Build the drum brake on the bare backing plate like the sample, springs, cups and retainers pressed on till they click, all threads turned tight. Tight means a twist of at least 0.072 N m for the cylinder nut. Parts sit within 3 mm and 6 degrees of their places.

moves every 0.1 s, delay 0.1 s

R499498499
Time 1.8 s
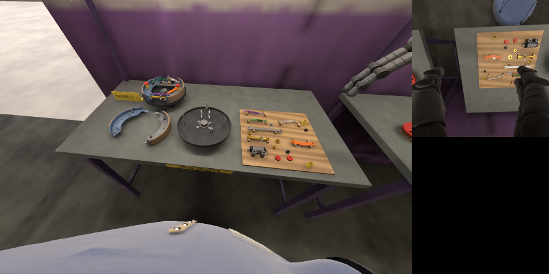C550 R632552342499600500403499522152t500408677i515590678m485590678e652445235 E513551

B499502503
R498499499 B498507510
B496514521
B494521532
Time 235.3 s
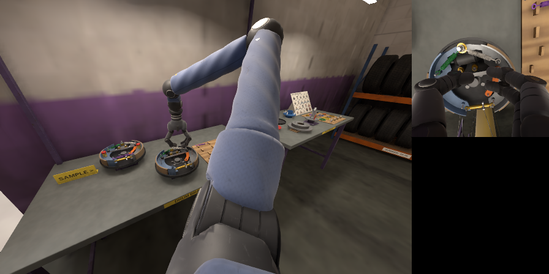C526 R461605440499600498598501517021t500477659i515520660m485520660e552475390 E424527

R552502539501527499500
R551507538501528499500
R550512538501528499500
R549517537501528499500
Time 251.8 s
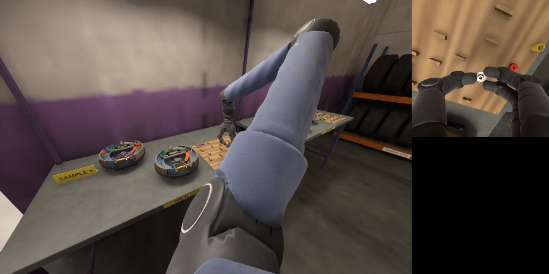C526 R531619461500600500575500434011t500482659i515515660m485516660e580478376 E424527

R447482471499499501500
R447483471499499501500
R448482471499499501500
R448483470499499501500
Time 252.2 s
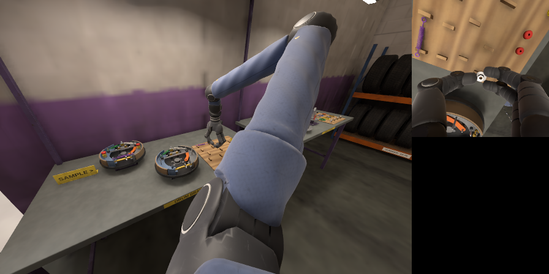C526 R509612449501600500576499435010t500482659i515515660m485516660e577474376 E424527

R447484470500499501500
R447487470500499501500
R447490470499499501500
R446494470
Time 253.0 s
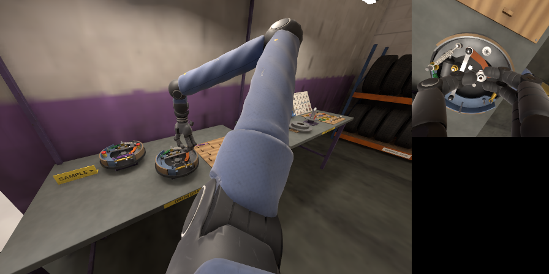C526 R461604422500600500578500438010t500482659i515515660m485516660e558477389 E424527

R449498470500499501500
R455498474
R461498477
R469500481
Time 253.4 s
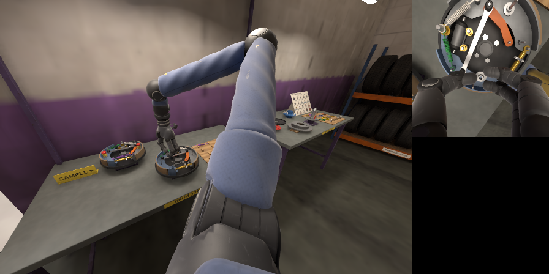C526 R443604412500600500579500438010t500482659i515515660m485516660e546479396 E424527

R479504486
R487507491
hold
R499501498
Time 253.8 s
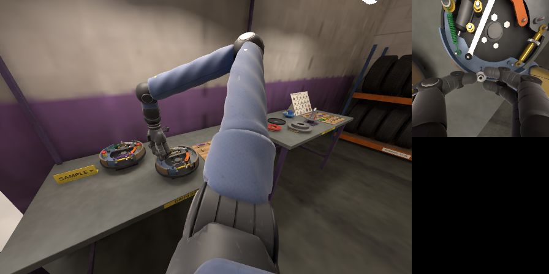C526 R434607407500600500579500438010t500482659i515515660m485516660e537482400 E424527

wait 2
R501498499
hold
R502498499
R503498499
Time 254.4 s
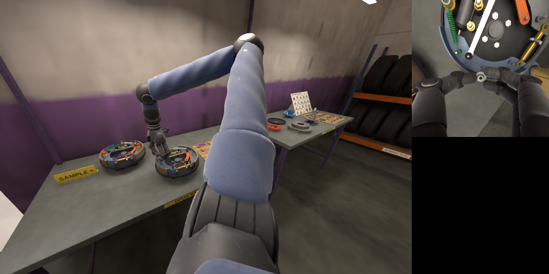C526 R434607407500600500579500438010t500482659i515515660m485516660e537482400 E424527

hold
R501498498
hold
hold
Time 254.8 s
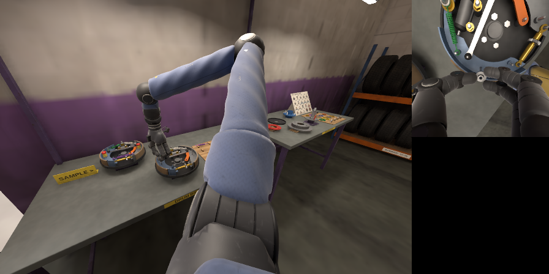C526 R435607407500600500579500438010t500482659i515515660m485516660e538482400 E424527

R501499499
R501500500
R501501500
R501502500
R501503499
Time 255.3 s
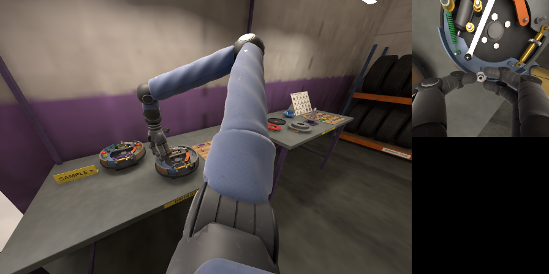C526 R435607407500600500579500438010t500482659i515515660m485516660e538483400 E424527

R501504498
R501504498
R500503499
R500503499
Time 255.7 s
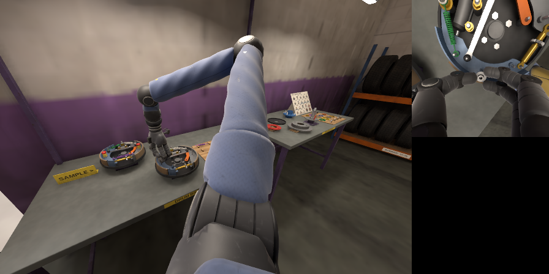C526 R435610407500600500579500438010t500482659i515515660m485516660e537484401 E424527

R501504499
R501504498
R500503498
R500504499
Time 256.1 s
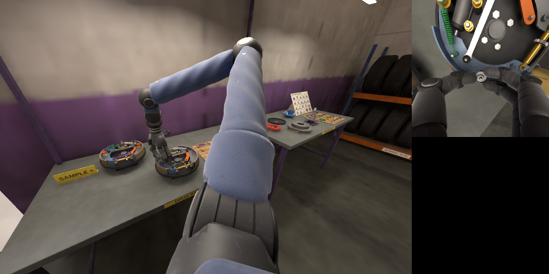C526 R435612407500600500579500438010t500482659i515515660m485516660e537485402 E424527

R501504499
R501503499
hold
hold
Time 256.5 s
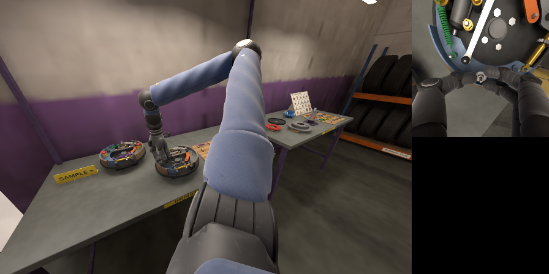C526 R435614407500600499579500438010t500482659i515515660m485516660e537487403 E424527

hold
Rt500502498i500498499m500499499
Rt500501500i500499500m500499500
Rt500499500i500501500m500501500
Rt500497500i500503500m500503500
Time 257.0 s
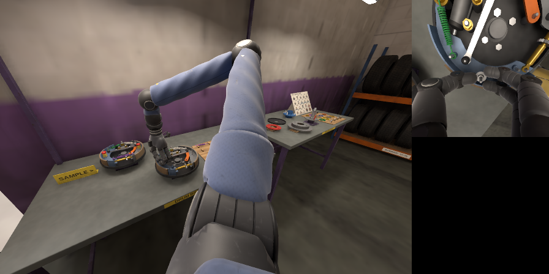C526 R435614407500600500579500438011t500482659i515515660m485516660e537486403 E424527

hold
Ri500503500
hold
hold
R500494498t500501500
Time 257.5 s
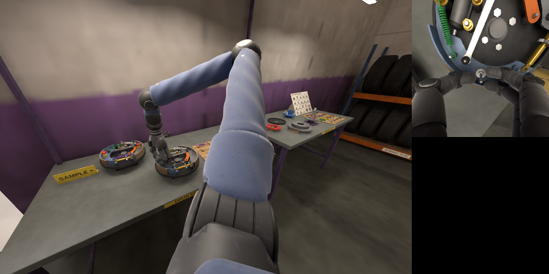C526 R435614407500600500579500438017t500479659i515519660m485518660e537486403 E424527

R500485498
R506479500
R518478504
R532483508500501500500e526483481
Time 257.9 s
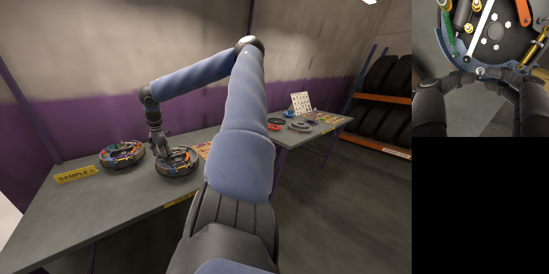C526 R438607408499600500579500438016t500480659i515519660m485518660e541483400 E424527

R545490513500503500500e532481476
R554495516500503499500
R559498517500504499500
R559499517500504500500
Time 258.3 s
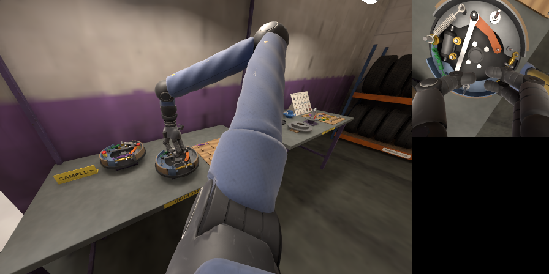C526 R456605414500600499577500436016t500480659i515519660m485518660e553476391 E424527

R560498517500505500500
R560498517500505499500
R560499517501505499500
R559501517501506499500
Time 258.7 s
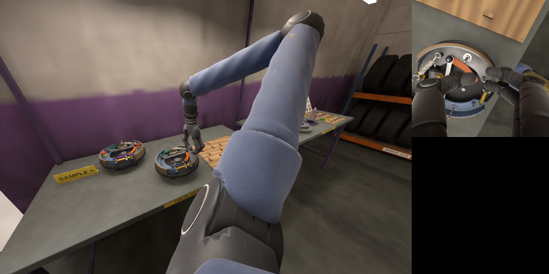C526 R485606423499600499571500430016t500480659i515519660m485518660e574472376 E424527

R559503517500506499500
R559506517500506499500
R558508517501505499500
R558509517501505499500
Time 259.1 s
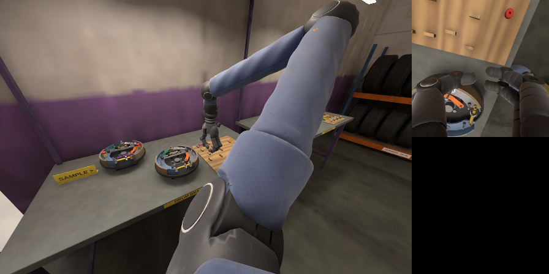C526 R510609431499600499565500424016t500480659i515519660m485518660e585471366 E424527

R557510516500506499500
R557510517501506499500
R558510517501505499500
R558509517501505499500
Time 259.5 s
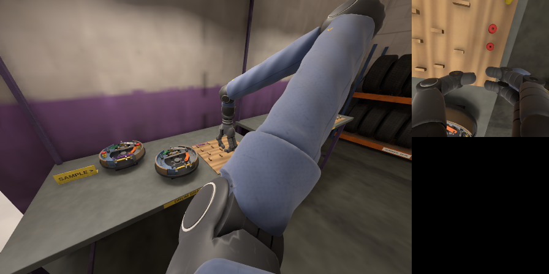C526 R535614439499600499558500419016t500480659i515519660m485518660e592472360 E424527

R557509517500505499500
R555510516500504499500
R552510515501504498500e508511502
R547509513501503498500
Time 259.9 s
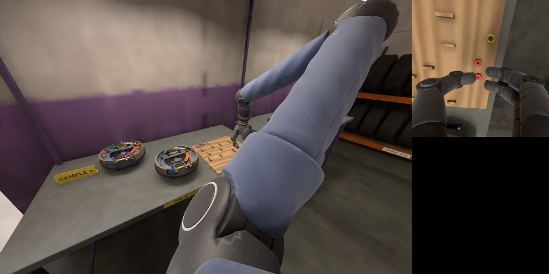C526 R556618445499600499553499415016t500480659i515519660m485518660e595474358 E424527

R538509511501502499500
R527511508
R515513505501501499500
R506511502500501499500
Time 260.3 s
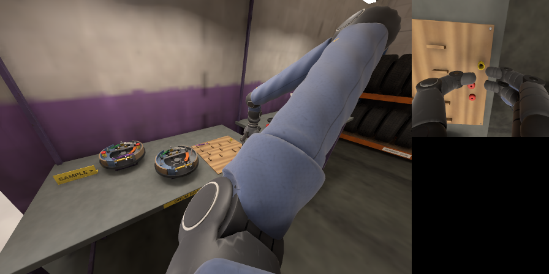C526 R571623450499600499551500414016t500480659i515519660m485518660e598477358 E424527

R501505500
hold
hold
hold
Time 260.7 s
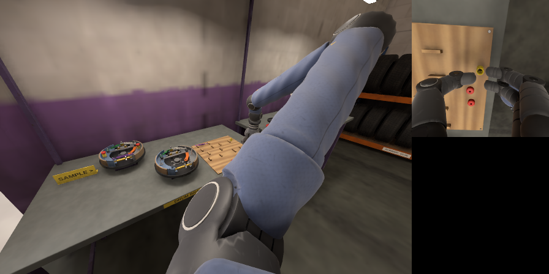C526 R572626450500600499550499414016t500480659i515519660m485518660e598479359 E424527

hold
hold
R497499500
R496499500
hold
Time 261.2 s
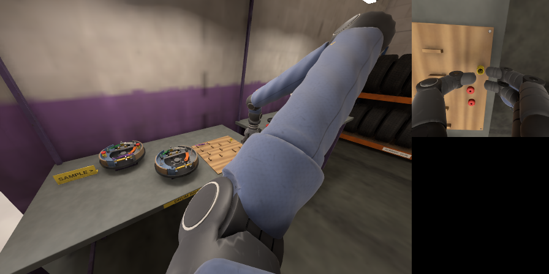C526 R572626451500600499550499414016t500480659i515519660m485518660e598479359 E424527

hold
R499499499t500499500m500501500
R499505499t500497500i500502500m500503500
R499512500
R499515500
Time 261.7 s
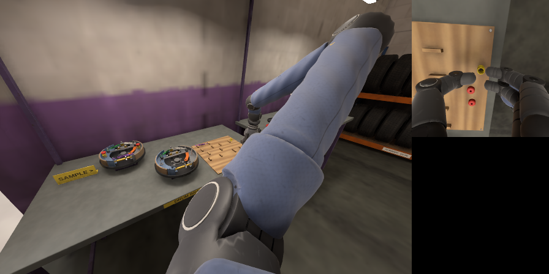C526 R572627451500600499550499414018t500479659i515519660m485519660e598479360 E424527

R498514499
R499511498
R499508499
R499504499
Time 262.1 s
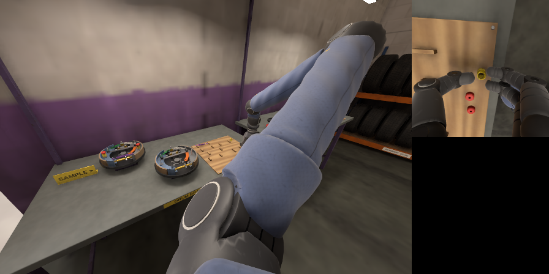C526 R571634450500600499550499414021t500477659i515521660m485521660e599483362 E424527

R499502499
hold
hold
hold
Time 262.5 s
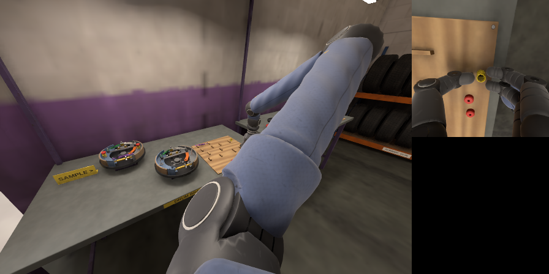C526 R572635451500600499550499414021t500477659i515521660m485521660e599484363 E424527

Rt500506500i500494500m500495500
hold
Rt500505500i500494500m500495500
Rt500504500i500494500m500495500
Rt500498500i500499500m500495500
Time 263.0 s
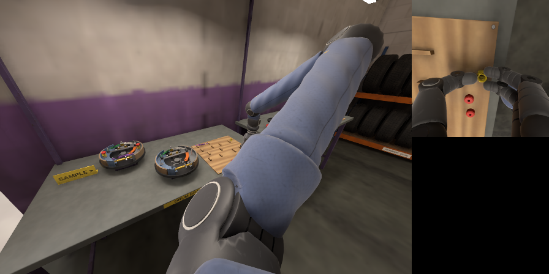C526 R572635451500600499550499414010t500483659i515515661m485516660e599484363 E424527

Ri500500499m500495500
Rt500501498i500498498m500500499
Rt500504498i500496498m500500499
hold
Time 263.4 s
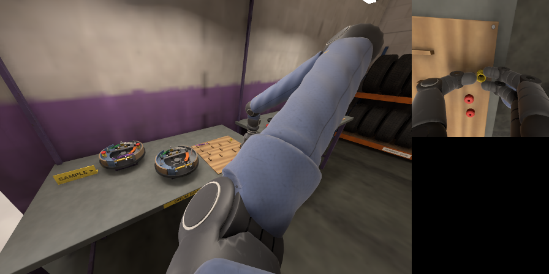C526 R572635451500600499550499414009t500482658i515514660m485513660e599484363 E424527

Rt500502500i500497499m500499499
hold
hold
R499490500t500502499e501502501
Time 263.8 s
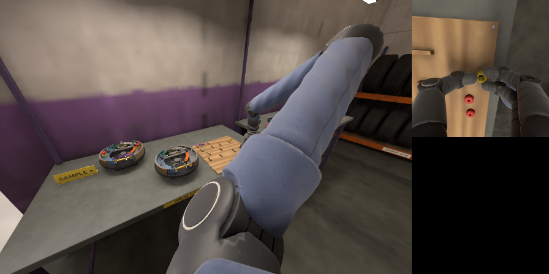C526 R572635451500600499550499414008t500483659i515514660m485513659e599484363 E424527

R497480499
R491473498
R482471496500501500500
R466476493500503500500
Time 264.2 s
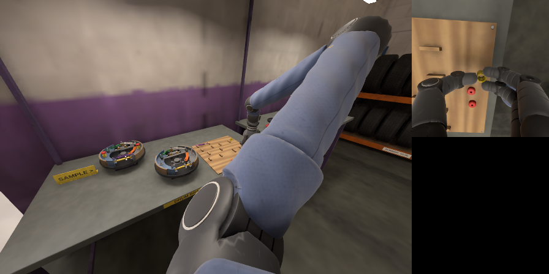C526 R569627450500600499550500414008t500483658i515514660m485513659e598481360 E424527

R453482491500504500500i500496498
R446484490500505500500t500503499m500499500e491501511
R443483489500506500500e491502513
R441483489500506501500
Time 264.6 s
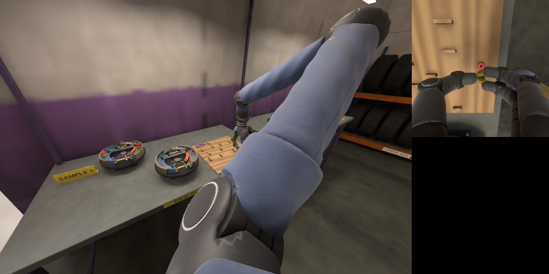C526 R550619446500600500544500410008t500483658i515514660m485513659e596477360 E424527

R442484489499506501500
R442484488499507501500
R442483489500507501500
R443483488500507500500
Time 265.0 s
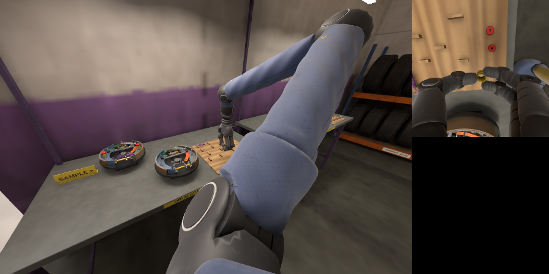C526 R525612442500600500535500406007t500483658i515514660m485513660e591476365 E424527

R442484488499507500500
R442484489499507501500e480509525
R442485489500507501500
R446487489500506501500
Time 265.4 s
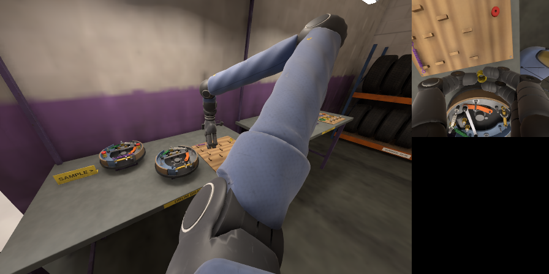C526 R501605437500600500525500403007t500483658i515514660m485513660e583476373 E424527

R450490489500504501500
R458494491499503501500
R466497493499502500500
R476503494500501500500
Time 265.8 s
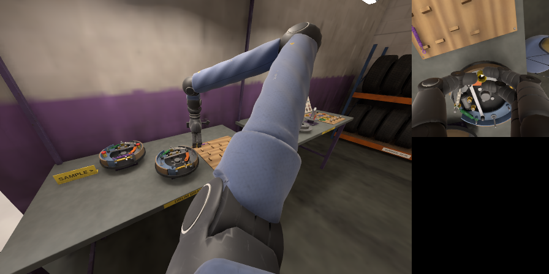C526 R479602433501600499518499402007t500483658i515514660m485513660e571479384 E424527

R485507495500501501500
R494504497
hold
R501498499
